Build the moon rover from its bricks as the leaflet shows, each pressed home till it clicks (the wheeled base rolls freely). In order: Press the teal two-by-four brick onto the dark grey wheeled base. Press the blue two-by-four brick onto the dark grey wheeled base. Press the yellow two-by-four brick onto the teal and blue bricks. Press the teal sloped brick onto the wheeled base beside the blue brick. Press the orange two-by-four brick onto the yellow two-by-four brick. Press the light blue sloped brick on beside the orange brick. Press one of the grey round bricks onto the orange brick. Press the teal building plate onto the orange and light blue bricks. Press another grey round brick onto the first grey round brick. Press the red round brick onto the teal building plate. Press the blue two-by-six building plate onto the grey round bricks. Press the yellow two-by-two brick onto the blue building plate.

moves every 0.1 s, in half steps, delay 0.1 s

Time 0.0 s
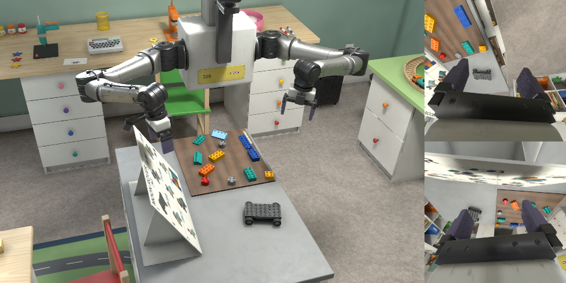C536 R460736564511599497451508587094e393710616 L581739617490599494596508475094e645711673

hold
R500496500 L500496500
R500488500e500488500 L500488500e500488500
R500474500e500472500 L500474500e500474500
R500462500e500462500 L500462500e500462500
R500452500e502458499 L500454500e500456500
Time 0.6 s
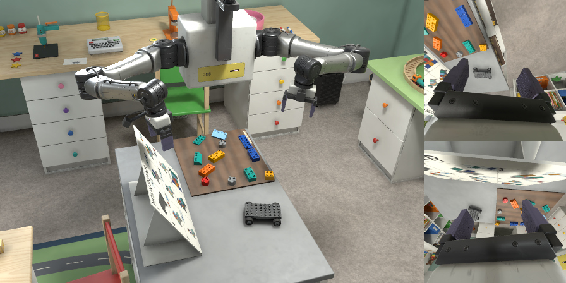C536 R459731564511599497451508587094e393705616 L581734617490599494596508475094e645706673

R500448500e502454499 L500448500e499452498
R500450500e502452499 L500448500e499452498
R500456500e500454500 L500454500e500454500
R500454500e500454500 L500456500e500454500
R500452500e500454500 L500454500e500454500
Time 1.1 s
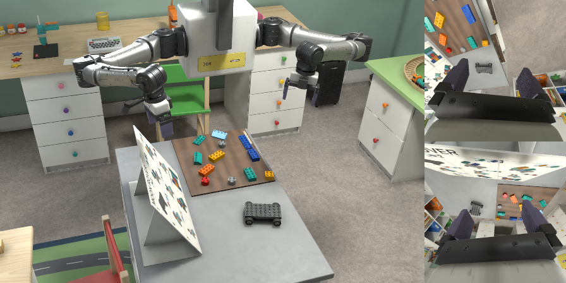C536 R459716564511599497451508587094e393693616 L581719617490599494596508475094e645693673

R500454500e500454500 L500454500e500454500
R500456500e500454500 L500454500e500454500
R500456500e500454500 L500456500e500456500
R500456500e500456500 L500458500e500456500
R500454500e500456500 L500456500e500456500
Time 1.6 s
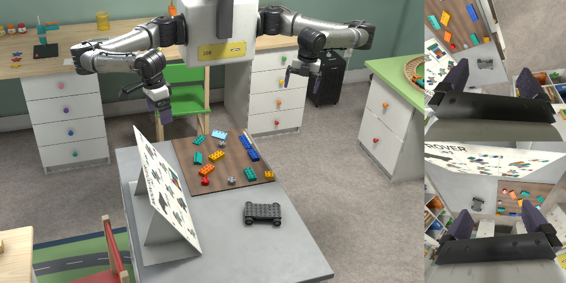C536 R459705564511599497451508587094e393680616 L581708617490599494596508475094e645681673

R500456500e500456500 L500456500e500456500
R500462500e500458500 L500460500e500458500
R500472500e498462501 L500470500e500464500
R500484500e498476501 L500484500e500478500
hold
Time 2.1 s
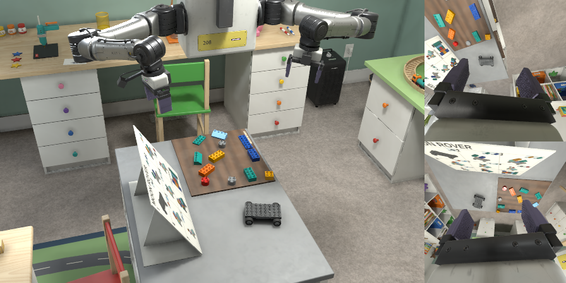C536 R460696564511599497451508587094e393670616 L581699617490599494596508475094e645671673

hold
hold
hold
hold
B500501498
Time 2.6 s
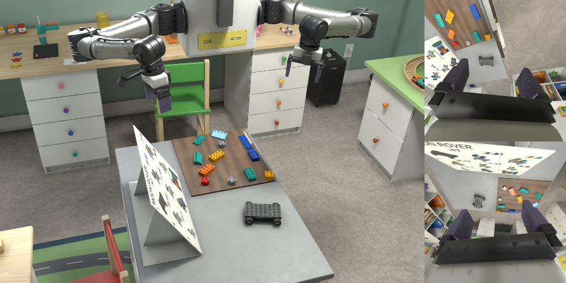C536 R459696564511599497451508587094e393670616 L581699617490599494596508475094e645671673

B500502492
B500505484
B500508474
B500511464
B499514456
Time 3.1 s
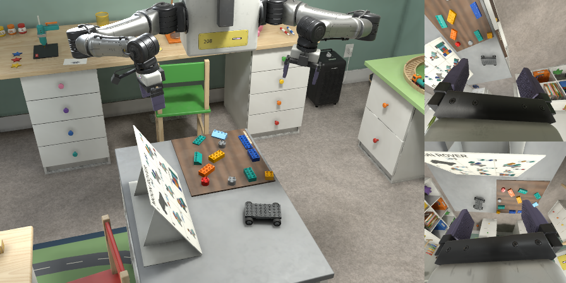C536 R450696570511599496460508591094e389670626 L576699611490599495594508466094e644671663

B499516449
B498519441
B497521434
B496523429
B494525425
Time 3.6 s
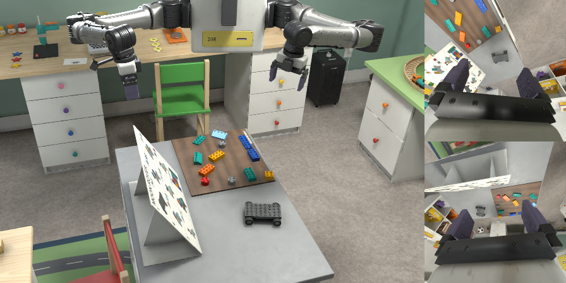C536 R430696589510599494480508598094e382670658 L562699602489599498584508447094e639671637

B491526423
B490526420
B489526418
B487525418
B486523420
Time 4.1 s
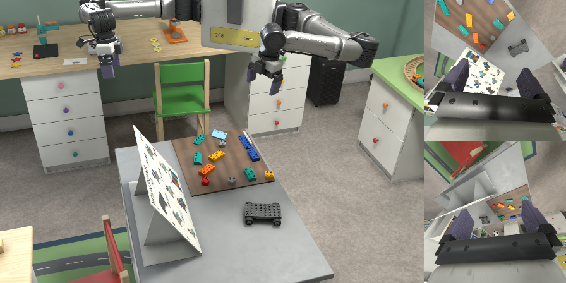C536 R410696625507599491510508599094e384670706 L539699599489599501565508424094e624671609

B485522422
B484520426
B484518429
B485515434
B486512441
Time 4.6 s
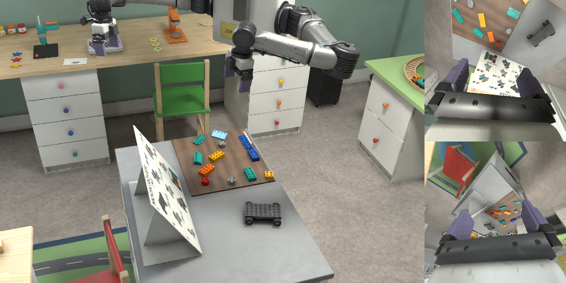C536 R401696667505599489536508593094e398670751 L518699606490599504542508409094e602671593

B487511448
B489509457
B491506465
B493504473
B496503482
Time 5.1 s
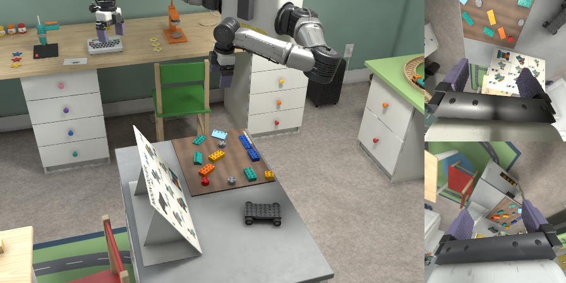C536 R400696693503599489551508586094e410670775 L506699614490599506527508404094e587671588

hold
hold
hold
hold
hold
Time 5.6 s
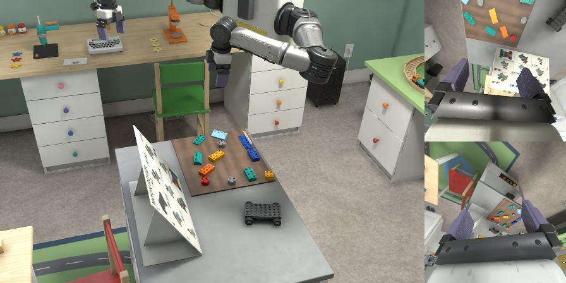C536 R400696694503599489551508585094e411670777 L506699614490599505526508404094e586671587

L500500500
L498500504503502500500
L495502512507502505500
L488504523512504508500
L483506533518508509500
L480504541523510512500
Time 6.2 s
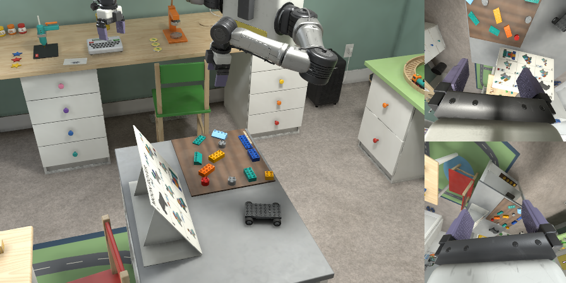C536 R400696694503599489551508585094e412670777 L504700618487598512523515404094e585674587

L476502549530510517500
L473500557535510520500
L471492564541510523500
L469484568546508526500
L469474571553508528500
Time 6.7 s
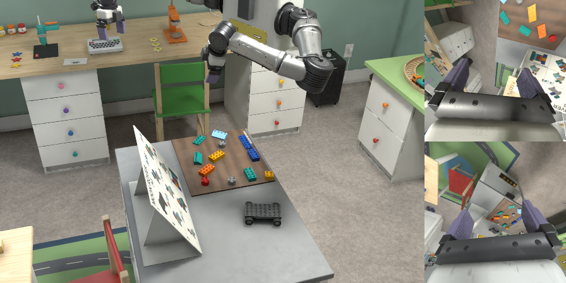C536 R400696694503599489551508585094e412670777 L496699635471583548507551415094e584683587

L467462570558504532500
L467450563561500535500
L471440549564496535500
L472430535568490534500e505566515
L473424515571484534500e507566518
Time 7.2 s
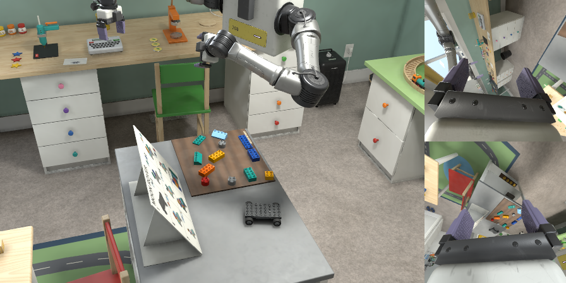C536 R400696694503599489551508585094e412670777 L488687649453539579487586450094e583700590

L475422492574476531500e511572522
L477426464576470527500e515578527
L481434437578464523500e519580531
L484450414578458518500e521580537
L489472391577452510500e525578542
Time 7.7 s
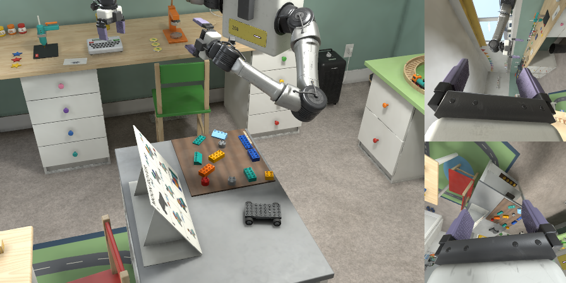C536 R400696694503599489551508585094e412670777 L482666638429465561466593514094e587719597

L496498372576448503500e530576545
L504528363576448496500
L511560356575446486500
L523588360571448479500e540564556
L536614370570450472500e542564562
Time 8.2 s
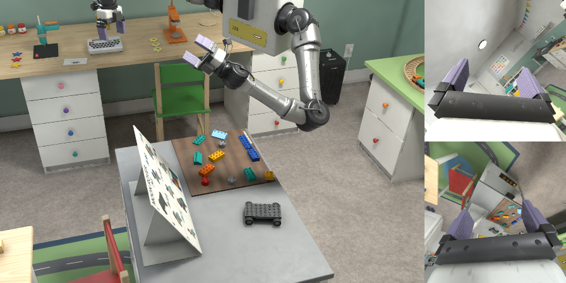C536 R400696694503599489551508585094e412670777 L484676601413453489454572552094e596737610

L546636387568454466500e543560563
L557652407566460460500e543552563
L568662429563466457500e546546563
L578666452562470455500e546538563
L584664476558476454500e546532563
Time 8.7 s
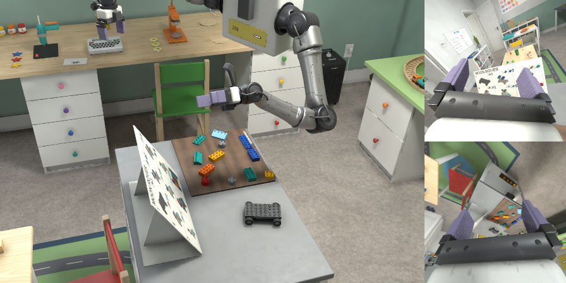C536 R400696694503599489551508585094e412670777 L501717579417507445455551574094e609750627

L588656496555482453500e545526562
L593646513553486455500e544522557
L593630529549490458500e543516553
L591614538546496461500e541512552
L586600545544498465500e536508548
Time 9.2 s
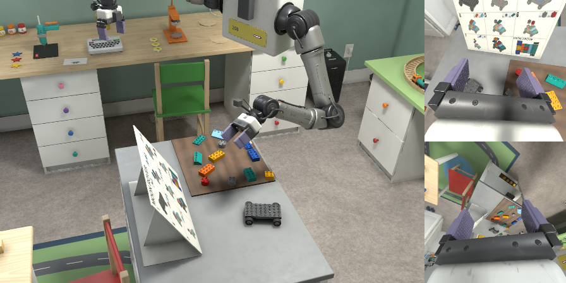C536 R400696694503599489551508585094e412670777 L523751582434557451461531587094e621755642

L581584549539500469500e535506544
L576568549535502473500e531502539
L569554547532504476500e527500532
L558542543527504479500e523498527
L547534536521504485500e519500523
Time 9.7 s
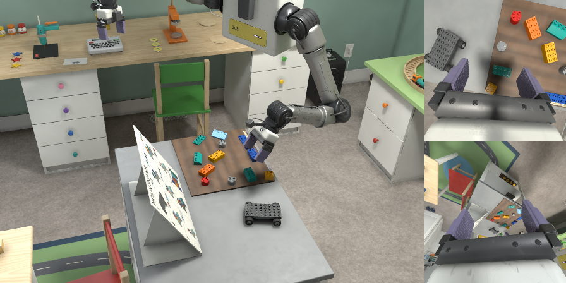C536 R400696694503599489551508585094e412670777 L543770595452584476468509594094e629756653

L537524529517502489500e516498518
L527516522513502491500e510498512
L515508511508502494500e505498506
L507504505
hold
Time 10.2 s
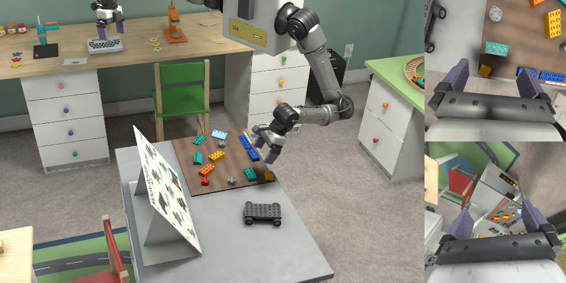C536 R400696694503599489551508585094e412670777 L551775601459590487471500596094e632755656

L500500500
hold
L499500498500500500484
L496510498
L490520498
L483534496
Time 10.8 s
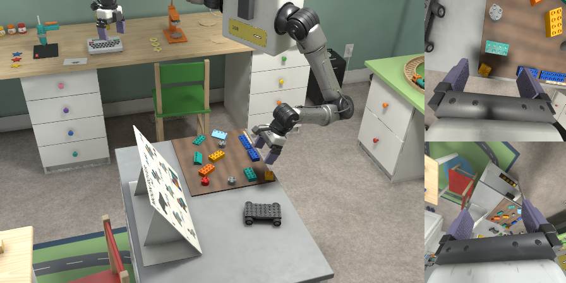C536 R400696694503599489551508585094e412670777 L550777601459590487471500596094e631756656

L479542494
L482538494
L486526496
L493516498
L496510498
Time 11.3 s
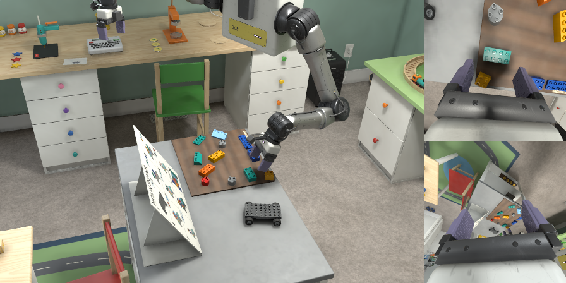C536 R400696694503599489551508585094e412670777 L546786600459590487471500596078e627758656

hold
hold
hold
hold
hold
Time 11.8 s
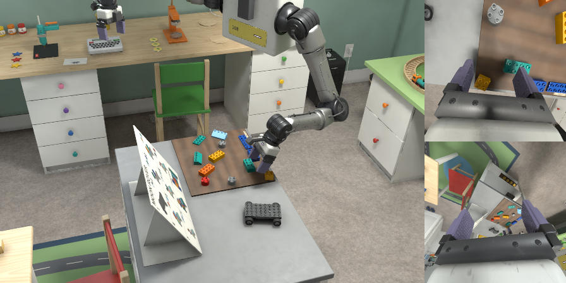C536 R400696694503599489551508585094e412670777 L545786600459590487471500596078e627758656

L500500513
L499500527
L498502541500502500500
L498502547502504499500
L500502540502504499500
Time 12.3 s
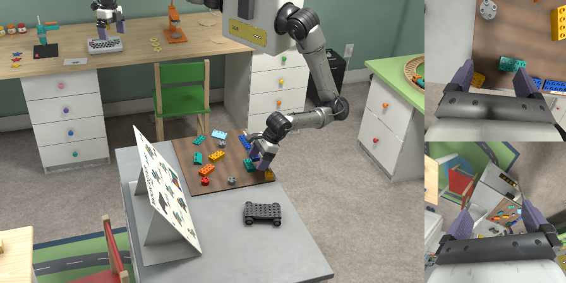C536 R400696694503599489551508585094e412670777 L545787607459591488472500596078e629758661

L499502527e503504519
L500500516500502500500e499504514
L501500510
hold
L498500501
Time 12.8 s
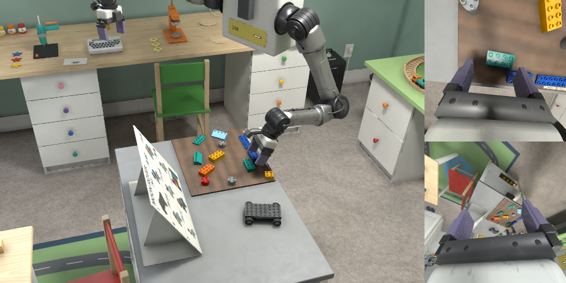C536 R400696694503599489551508585094e412670777 L545787612459591489473500596078e629759664

hold
hold
hold
L493504501
L484510500
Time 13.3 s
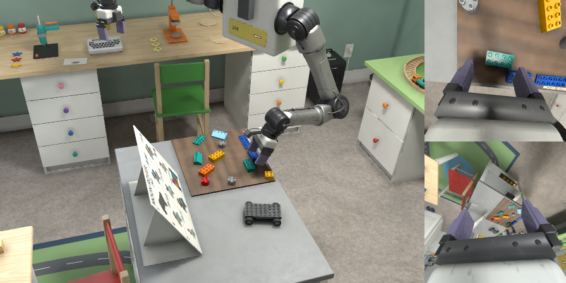C536 R400696694503599489551508585094e412670777 L544787612459591489473500596078e629759664

L470520502
L463528503500502500500
L469534503
L480534501
L491528502
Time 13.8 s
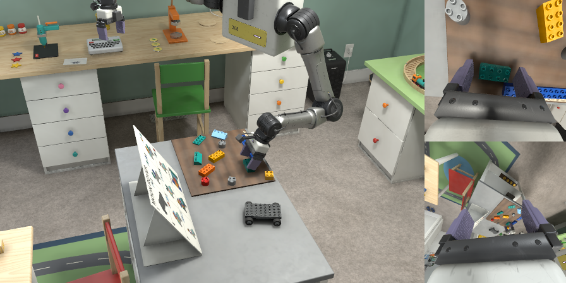C536 R400696694503599489551508585094e412670777 L537795612459591489474500597078e622762664

L498520501
hold
hold
L500500500500500500460
L500500500500500500460
L500500500500500500460
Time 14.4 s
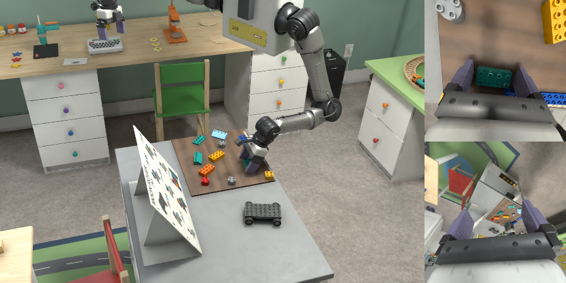C536 R400696694503599489551508585094e412670777 L537797613459591489474500597078e622762665

hold
L500500500500500500460
L500500500500500500490
L500500500500500500490
L500500500500500500490
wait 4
L500490500
